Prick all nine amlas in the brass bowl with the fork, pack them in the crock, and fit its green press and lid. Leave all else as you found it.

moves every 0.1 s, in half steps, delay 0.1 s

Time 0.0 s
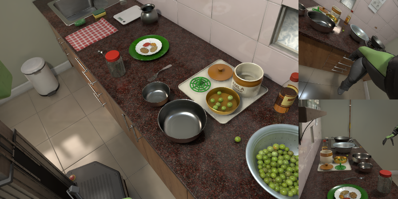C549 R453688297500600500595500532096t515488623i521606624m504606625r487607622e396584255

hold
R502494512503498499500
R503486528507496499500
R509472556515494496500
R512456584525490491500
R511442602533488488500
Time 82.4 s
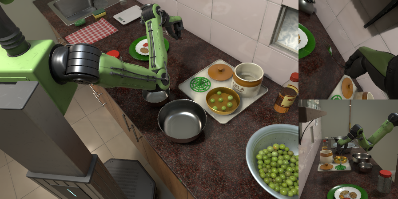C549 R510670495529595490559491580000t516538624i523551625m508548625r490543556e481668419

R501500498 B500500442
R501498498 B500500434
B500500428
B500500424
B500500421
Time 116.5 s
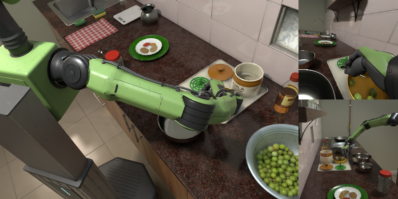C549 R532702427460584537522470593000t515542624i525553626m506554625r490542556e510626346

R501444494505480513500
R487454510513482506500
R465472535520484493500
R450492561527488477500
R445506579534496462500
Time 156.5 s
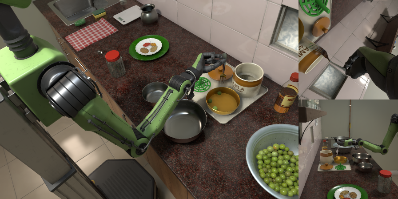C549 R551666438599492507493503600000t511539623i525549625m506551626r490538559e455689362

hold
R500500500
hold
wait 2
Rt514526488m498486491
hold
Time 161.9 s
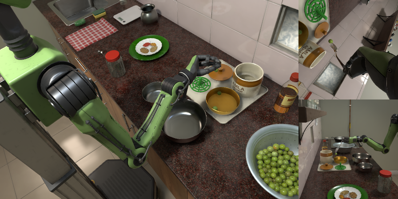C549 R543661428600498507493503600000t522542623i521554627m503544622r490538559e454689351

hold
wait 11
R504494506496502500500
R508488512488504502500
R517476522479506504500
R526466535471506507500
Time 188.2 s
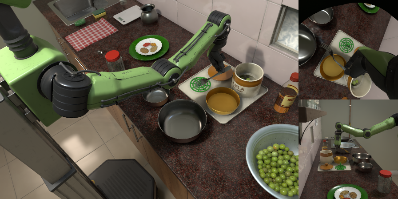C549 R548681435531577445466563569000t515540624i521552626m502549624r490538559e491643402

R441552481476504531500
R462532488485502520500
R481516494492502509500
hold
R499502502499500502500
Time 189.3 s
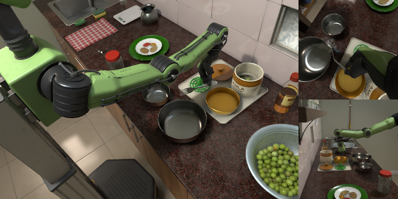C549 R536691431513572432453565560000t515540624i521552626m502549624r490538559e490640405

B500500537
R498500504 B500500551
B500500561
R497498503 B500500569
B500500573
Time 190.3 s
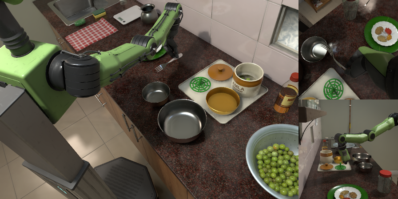C549 R501691485538572442433565537000t515540624i521552626m502549624r490538559e470640443

R501500498 B500500530
R503500497 B500500515
hold
hold
hold
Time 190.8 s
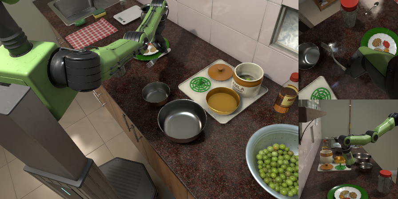C549 R490691496544572446430565530000t515540624i521552626m502549624r490538559e463640451

hold
R496516505503502497500
R494536508508502497500
R496566505511500496500
R499588502511498496500
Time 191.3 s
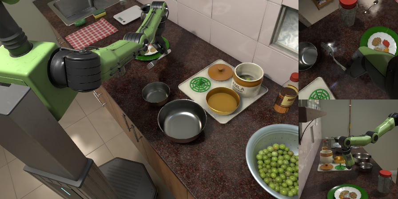C549 R490695497544573448431565532000t515540624i521552626m502549624r490538559e462642450

R502596494508496497500
R505584489504494500500
R502560490
R501534498
R499516502502498501500
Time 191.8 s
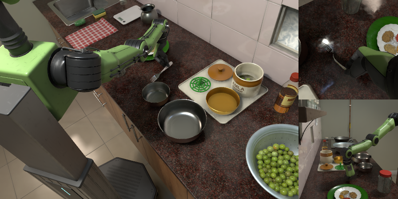C549 R491716495547574453432565533000t515540624i521552626m502549624r490538559e462647448

hold
R497502501
R499500502
hold
hold
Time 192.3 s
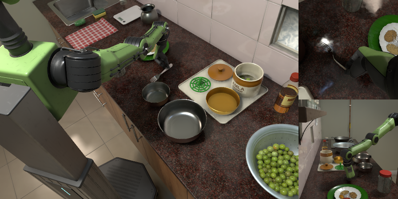C549 R491718495548575454431564533000t514540624i521551626m502550625r490538559e462645449

R496498500502486501500t500519492i499489495m503490494
R494496499504474502500t500507498i500496499m501497499
R492496499504480502500t500499500i500501500m500501500
R494494499t500498500i499502500m499502500
R493494501t500497500i500503500m499503500
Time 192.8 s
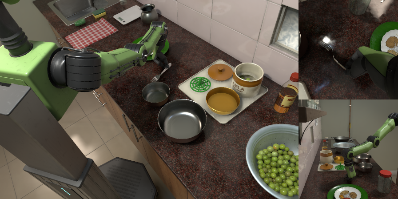C549 R489718496552576461427563526000t515538624i522553626m502551625r490538559e460652446

R495496502t500497499i500508501m498504500
R497498501t500489499i500513498m500513500r500501503
Rt500484500i501523498m501517501r500501504
R500498500500500500500t500488500i502517498m503515500r500501505
Rt500495501i502510500r500501504
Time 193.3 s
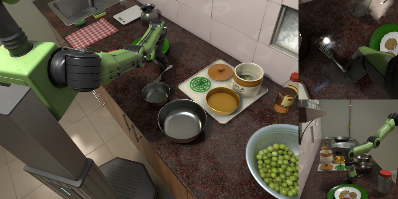C549 R488717496552576462427563526019t515528624i521561625m501562625r490538561e459653445

Rm504508501r500501503
Rt500499500i501500500m504508501r500501502
R498494499497496501500m504509501
R499482497497492501500t500499500m503509501
R503464497500492500500
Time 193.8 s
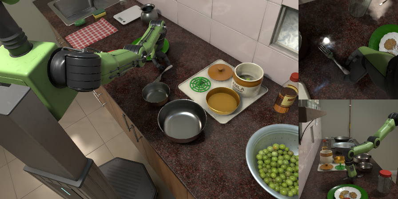C549 R488716496552577462426562525035t515522624i524572625m507571625r490540565e459653446

R509454493503496497500m499499500
R520458489510514491500m498496500
R530470485514532487500
R540480482519550482500
R544486479521558481500
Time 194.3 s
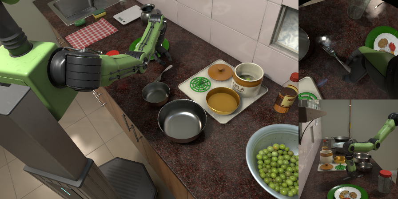C549 R492706494553576463432565534036t515521625i524572625m506573625r490540566e460659441

R547488477526562481500
R545488476528562481500
R544486473529562482500
R545484471531562483500
R546484469532562486500
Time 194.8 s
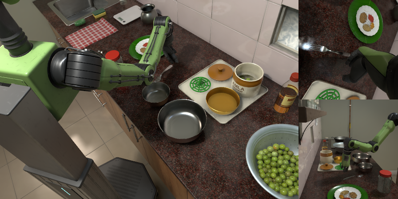C549 R503703488543578454475559577036t515521625i524572625m506573625r490540566e465668429

R545484467534560486500
R544482464536558487500
R544482462538558488500
R544482458540558489500
R545484456541556489500
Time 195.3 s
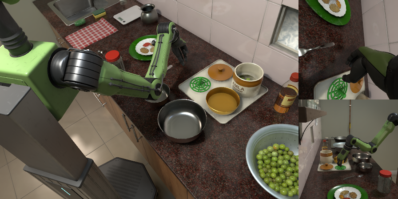C549 R514698480529587461529531591036t515521625i524572625m506573625r490540566e473674413

R544484453543554490500
R540486452543552492500
R539490449542550494500
R537494448541548496500
R535500448540542498500
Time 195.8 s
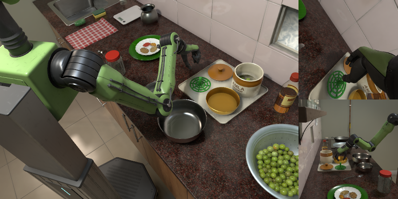C549 R525695469522596485571495570036t515521625i524572625m506573625r490540566e481676392

R530508450538538499500
R522522459530528502500
R515534470520518504500
R509536484511510505500
R504528495
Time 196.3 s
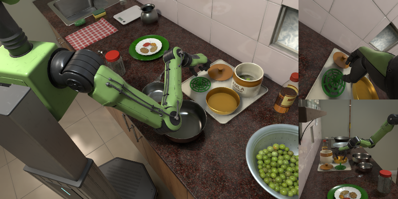C549 R532699458521598507588478543036t515521625i524572625m506573625r490540566e487673372

R500516500
R498508499
R498504499500500500500
hold
hold
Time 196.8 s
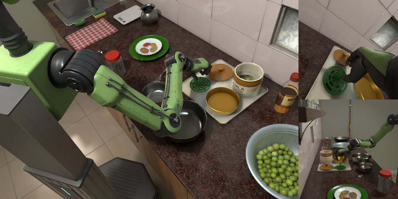C549 R532703457519598509589479541036t515521625i524572625m506573625r490540566e487673370

R494508504500494500500t500505500i500497500m500496500
R489518506500490500500t500506500i500496500m500495500
R491526505500490500500m500495500
R497526501500492500500t500505500i500496500m500495500
R500520500t500505500i500496500m500495500
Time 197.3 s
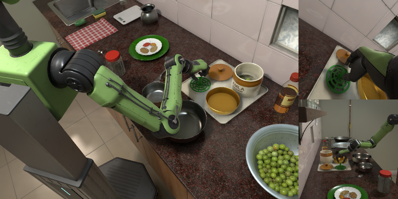C549 R531707458519598510586479546027t515526625i524569625m506568625r490540566e485674369

R500512500500498500500t500505500i500496500m500495500
R497506501500498500500t500505500i500496500m500495500
Rt500505500i500496500m500495500
Rt500505500i500496500m500495500
Rt500505500i500496500m500495500
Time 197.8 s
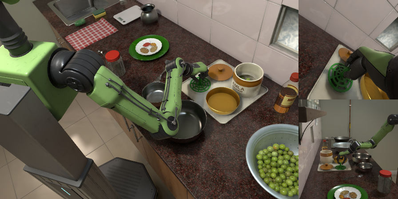C549 R531710458518598510585479548014t515533625i524563625m506561625r490540566e484675369

Rt500501500i500496501m500499500
Ri500496500
Rt500500499i500495500m500500499
Ri500493499
Rt500503499i500499499m500498499
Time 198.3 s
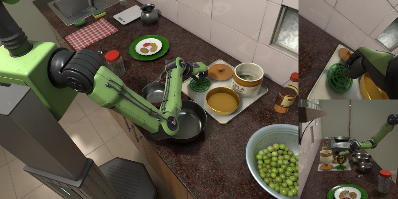C549 R531710458518598510585479548009t515534625i524557626m506560626r490540566e484675369

Rt501511497i499498499m500495498r500501499
Rt502518495i498495498m500492497r500500497
Ri498493497
R500498500t501514495i498492497m499491496r500500497
R500488500500502500500r500500497
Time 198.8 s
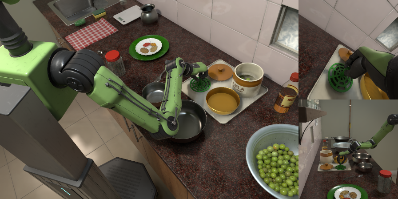C549 R531710458518598510585479548005t515537624i524556625m507559626r490540563e484675369

R500474500500506500500
R502452501498512499500r500500497
R506434501498518499500
R519418497498524499500i499494498m500492497r500501497
R532408492498530499500
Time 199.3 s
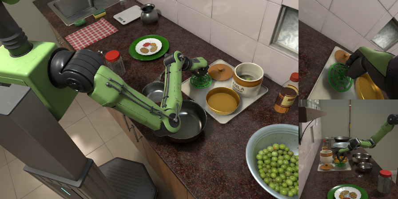C549 R531701458519598508589479541005t515537624i523555625m506558625r490540559e487673372

R548402490498534499500
R561404485498538499500t500514495r500501499
R573426481498536499500r500501499
R584450477498530499500
R596474474496526498500r500501499
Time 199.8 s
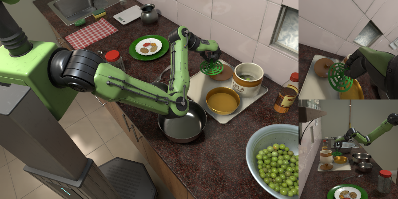C549 R545677455521598501597479512005t515537624i524555625m506558625r490542557e496664384

R604490470496522498500r500501499
R604500470498520499500t501515495m500491496
R602500470503518499500t501517494i498493497m500490495
R591504471503514497500t501519493i498492497m499489495
R572508474505510498500t501520492i498491496
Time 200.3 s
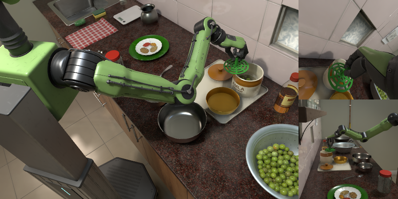C549 R571674448520598495598480492005t515537624i524555625m507558625r490543556e503654389

R544510484503506497500
R520506493
R506504496501500498500t501516494i499495498m500490495
R501504498t500513496i499497499m500491496
hold
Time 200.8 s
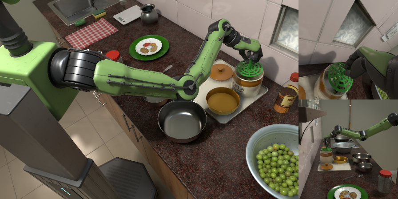C549 R582676444520598497597479486003t515538624i524553624m505558625r490543556e505651390

hold
Rt500514495
hold
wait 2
R504506502498500504500
R505514504497498507500
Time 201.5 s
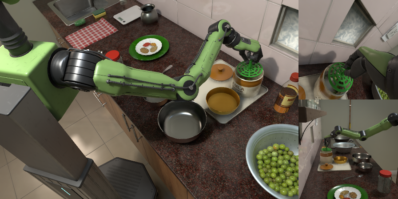C549 R582676444521598497597479487004t515537624i524554625m505558625r490543556e505652390

R504522506497496507500
R502528505498496506500
R501538503499494502500
R500544500500494500500
R498552499500494500500
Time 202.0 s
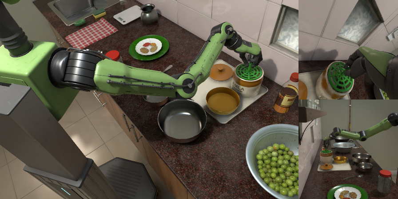C549 R583683445516599495598483490004t515537624i524554625m505558625r490543556e504652393

R500556500500494500500
R499550502500494500500
R499538502500494500500
R498522499
R499514497500498500500
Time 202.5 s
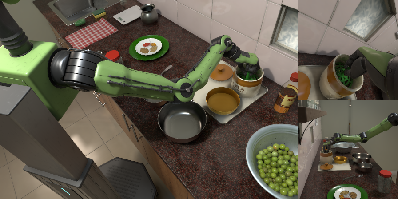C549 R583696445516599496599484496004t515537624i524554625m505558625r490543556e501656392

hold
Rt499515494i499496498m500490495
Rt499517493i499494498m500488494
Rt500519492
Rt500514495i499495499m500490496
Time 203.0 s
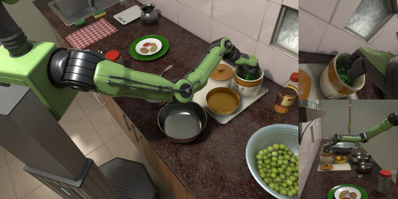C549 R583697445516599496599483496003t514538624i524554624m505559625r490543556e501657392

Rt500505499i499499500m500497499
R500500500t500499500i500501500m500501500
R500494500500502500500t500498500i500503500m500502500
R500488500t500497500i500504500m500503500
R500470500500504500500t500496500i500505500m500504500
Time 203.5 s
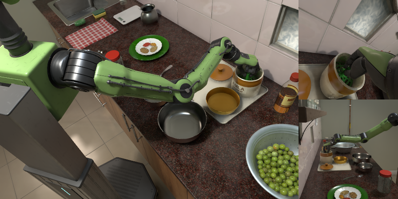C549 R583697445516599496599484496007t514536624i524555625m505561626r490543556e501657392

R498452504500504500500t500487500i500514500m500512499r500498504
R493438517t501481500i500520500m501517499r500499505
R486434533503496499500m501513500r500499505
R472442560504488500500r500499506
R457460580506478501500r500499505
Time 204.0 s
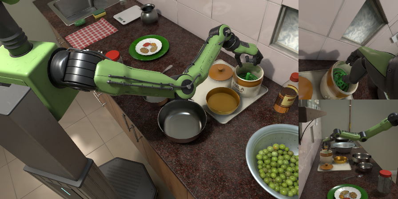C549 R581683450517599497598483496044t515518624i524576625m506578625r490542561e503653394

R445494587503472503500t500499500r500499504
R438530584499470506500r500500502
R439562572499472508500
R443582556499476508500r500500501
R455590539499482508500
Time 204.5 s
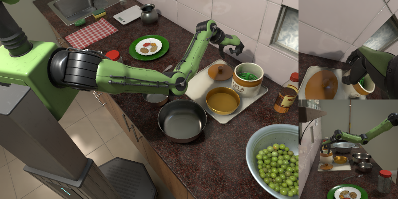C549 R566688471512599502597488520047t515516624i524578625m506578625r490541566e497658403

R469582526499486506500
R484558513500492504500
R494534504
R497516501
R500508500
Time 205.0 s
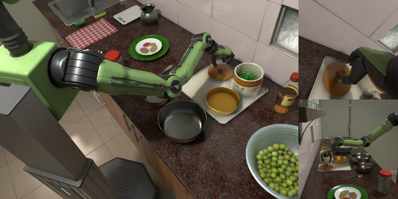C549 R560704475508600502596492528047t515516624i524578625m506578625r490540566e491663406

R500502500
hold
hold
R496514500500498500500t500504500i500496500m500496500
R494526499500496500500t500505500m500495500
R496532500500496500500i500496500m500495500
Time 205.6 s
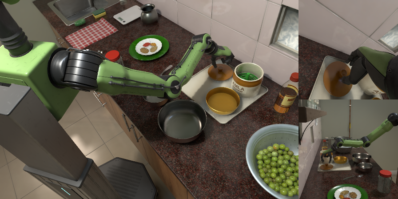C549 R560706475508600502596492528046t515516624i524577625m506578625r490540566e491664406

R497528501500496500500t500504500i500496500m500495500
R499520502t500504500i500496500m500495500
R500512500500498500500i500496500m500495500
R500504500t500504500i500496500m500495500
Rt500504500i500496500m500495500
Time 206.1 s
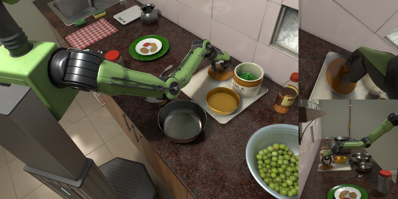C549 R560712475508600502595492531032t515523624i524570625m506569625r490540566e489665405

Rt500504500i500496500m500495500
Rt500504500i500496500m500500499
Rt500504500i500496500
Rt500501500i500496500
Rt500503499i499500500m500498500
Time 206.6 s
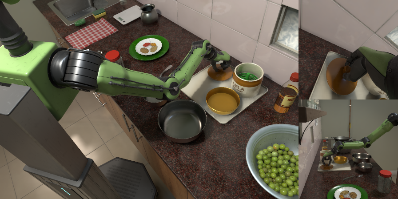C549 R560712475508600502595492532023t515527624i524565625m506566625r490540566e489665405

Rt501510497i499496499m500494499r500500498
Rt501518495i499493498m500491498r500500497
Rt501520494i499491497m500491497
Rt501515496i499493498m500493498r500500497
Rm500493497r500500497
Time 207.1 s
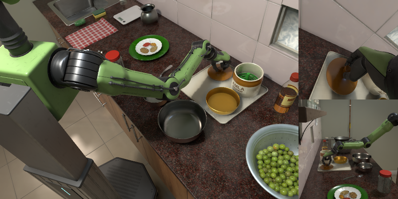C549 R559713475508600502595492531019t516530624i524564625m506565625r490540564e489665405

hold
Rr500500497
hold
R499496502
Rr500501497
hold
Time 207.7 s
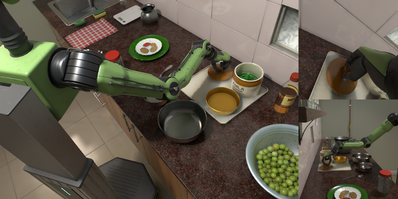C549 R560713475508600502595492531019t515530624i524564625m506565625r490540559e489665405

hold
R497484501500502500500
R497468501500504500500r500502499
R500442500500506500500
R501418498498510499500t501516495i499493498m500492497
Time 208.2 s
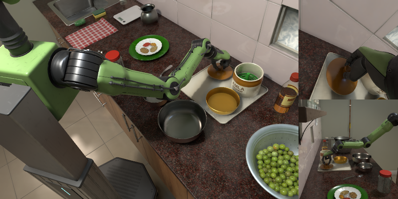C549 R559710475507600502595492530019t515530624i524564625m506565625r490542556e490665405

R505394493498512499500t501518495i499491498m500491497
R510384487498516499500t502520493i498490497m500490496
R522390475499520502500t502521493m499489496
R533410458499526502500t502521493i498489496m499488495
R552444435499530502500
